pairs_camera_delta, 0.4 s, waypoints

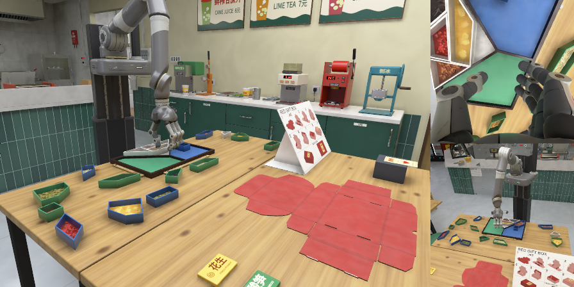R -226 1 1248, 3 96 27, 91 9 -41, 61, tips 0 -43 176, 30 41 178, 0 41 178, -30 41 178. Base. Camera 448, 2 -96 -28

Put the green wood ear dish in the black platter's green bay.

position x=+48 y=+50 z=-150 rotation rx=+0.4 ry=-15.8 rz=-3.6 grip=+1 thumb thumb_x=+0 thumb_y=+0 thumb_z=+0 index index_x=+0 index_y=+0 index_z=+0 | base forward=+0 left=+0 turn_left=+0.0
